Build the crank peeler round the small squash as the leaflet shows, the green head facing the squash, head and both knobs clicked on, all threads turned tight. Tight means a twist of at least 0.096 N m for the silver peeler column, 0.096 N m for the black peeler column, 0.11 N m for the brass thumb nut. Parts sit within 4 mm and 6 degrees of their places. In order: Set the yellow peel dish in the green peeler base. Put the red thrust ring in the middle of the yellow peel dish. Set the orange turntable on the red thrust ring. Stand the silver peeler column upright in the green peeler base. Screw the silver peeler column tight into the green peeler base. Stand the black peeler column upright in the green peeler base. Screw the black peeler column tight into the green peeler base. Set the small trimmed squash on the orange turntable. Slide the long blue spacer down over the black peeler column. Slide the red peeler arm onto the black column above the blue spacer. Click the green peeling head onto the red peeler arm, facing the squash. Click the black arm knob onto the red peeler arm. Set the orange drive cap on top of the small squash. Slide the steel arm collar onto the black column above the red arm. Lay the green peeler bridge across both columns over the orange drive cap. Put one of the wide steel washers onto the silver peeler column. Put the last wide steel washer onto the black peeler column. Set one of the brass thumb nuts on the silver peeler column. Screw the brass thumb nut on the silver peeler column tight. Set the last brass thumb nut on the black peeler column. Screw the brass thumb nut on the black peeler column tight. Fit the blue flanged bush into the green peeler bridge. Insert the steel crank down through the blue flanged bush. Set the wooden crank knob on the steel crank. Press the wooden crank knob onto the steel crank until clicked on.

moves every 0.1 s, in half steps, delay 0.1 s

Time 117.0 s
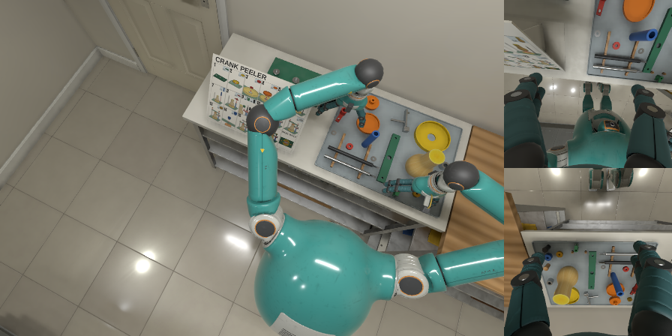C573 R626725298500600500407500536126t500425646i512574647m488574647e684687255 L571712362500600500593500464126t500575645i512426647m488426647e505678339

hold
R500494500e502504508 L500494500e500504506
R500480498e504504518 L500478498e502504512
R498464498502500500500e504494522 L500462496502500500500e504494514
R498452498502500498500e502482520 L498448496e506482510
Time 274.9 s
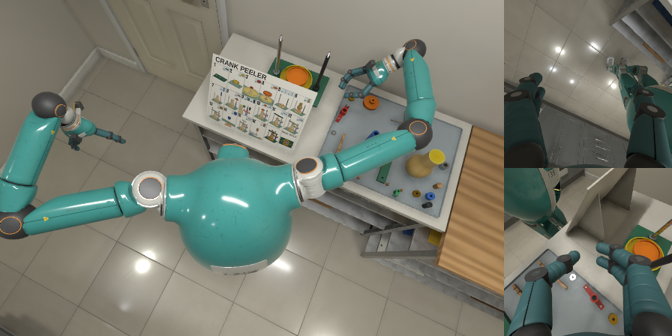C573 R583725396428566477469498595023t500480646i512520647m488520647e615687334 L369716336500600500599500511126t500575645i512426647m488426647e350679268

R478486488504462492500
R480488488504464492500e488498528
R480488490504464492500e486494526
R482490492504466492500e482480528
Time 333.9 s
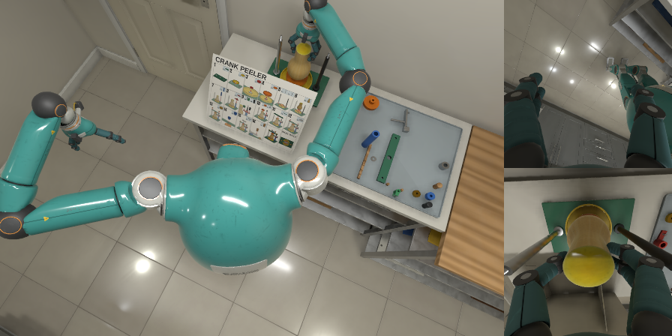C573 R547735445500600500592500460053t500465645i512535647m488535646e577689377 L369716337500600500599500511126t500575645i512426647m488426647e350679268

hold
hold
hold
R500494498
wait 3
R500506500
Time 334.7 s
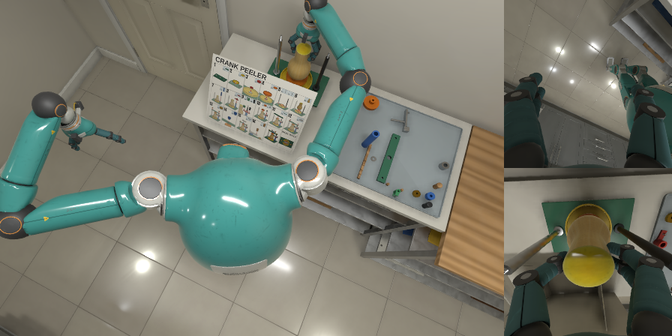C573 R547735445500600500592500460053t500465645i512535647m488535646e577689377 L369716337500600500599500511126t500575645i512426647m488426647e350679268

R500518500498500502500
R502520500
R500510500
R500504498
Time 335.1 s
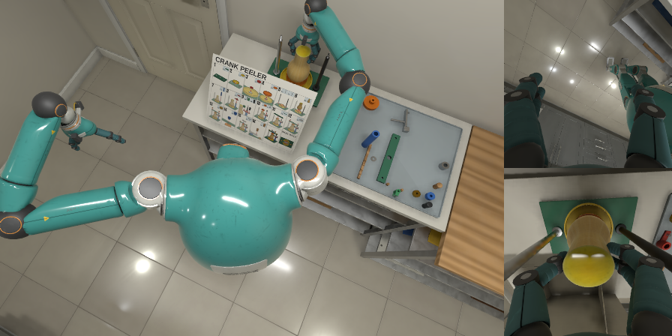C573 R548739445499600499592501460053t500465645i512535647m488535646e577691378 L369716337500600499599500511126t500575645i512426647m488426647e350679268

hold
hold
hold
hold
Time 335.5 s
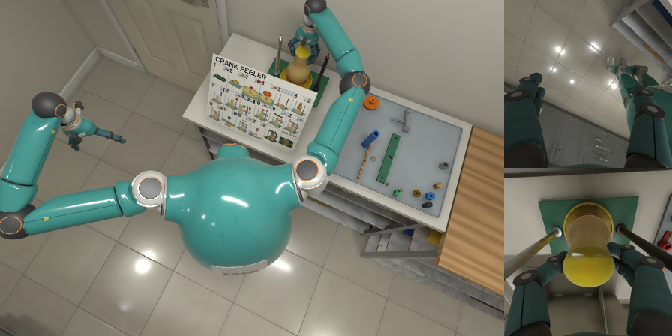C573 R548740445499600499592500460053t500465645i512535647m488535646e578691378 L369716337500600500599500511126t500575645i512426647m488426647e350679268

R500496500
R500498500500500498500
R500502500
R498502500
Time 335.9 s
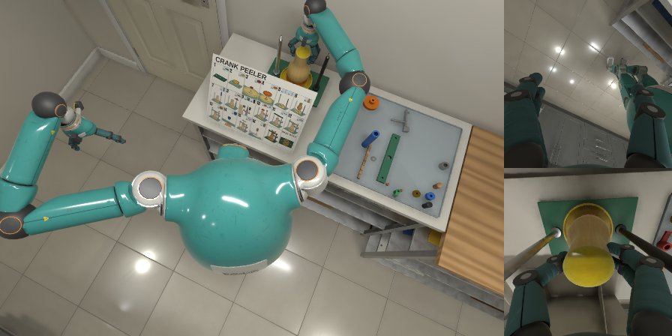C573 R548740445500600499592500460053t500465645i512535647m488535646e577691378 L369716336500600500599500511126t500575645i512426647m488426647e350679268

R498502500
R498504500
R500504498
R500502498
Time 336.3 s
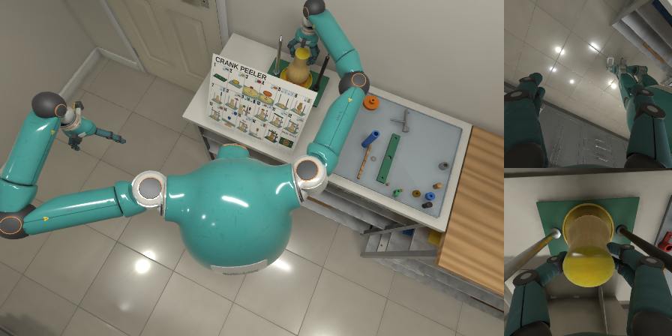C573 R548742445500600499592500460053t500465645i512535647m488535646e577692378 L369716337500600500599500511126t500575645i512426647m488426647e350679268

hold
R500498500
R500500500
hold
R500496500
hold
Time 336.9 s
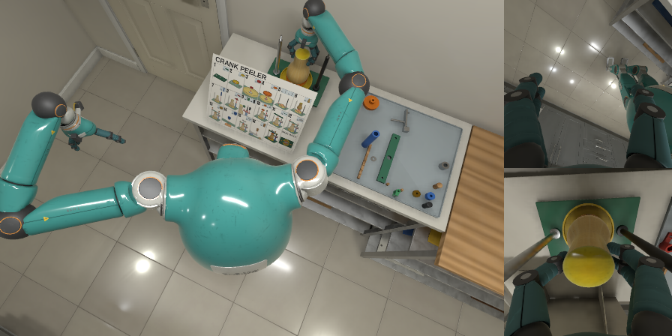C573 R548743445500600499592500460053t500465645i512535646m488535646e578693378 L369716336500600500599500511126t500575645i512426647m488426647e350679268

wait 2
R500496498
hold
Rt500522494m500483497
R500500500t500511498i500491499m500492499
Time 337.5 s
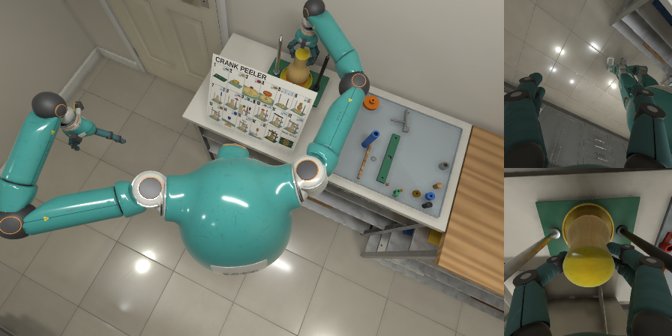C573 R548743445500600499592500460054t500465645i512535647m488536647e578693378 L369716336500600500599500511126t500575645i512426647m488426647e350679268

Rt500499500i500501500m500501500
Rt500498500i500502500m500502500
Rt500497500i500503500m500503500
Rt500497500i500503500m500503500
Rt500493500i500507500m500507500
Ri500506500m500505500
hold
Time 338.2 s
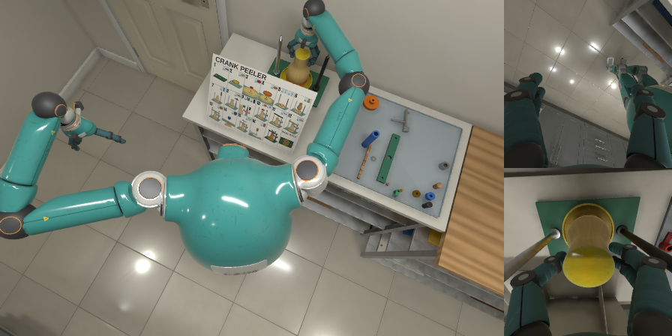C573 R548743445500600499592500460063t500460645i512539647m488540647e577693378 L369716336500600499599500511126t500575645i512426647m488426647e350679268

hold
hold
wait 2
R500486500
R500468500
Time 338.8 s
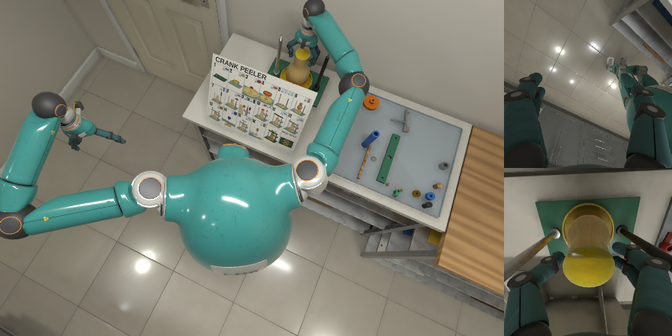C573 R548743445500600499592500460071t500455645i512543647m488543647e577693378 L369716336500600500599500511126t500575645i512426647m488426647e350679268

R500450500
R500438500
R498440500
R498450500
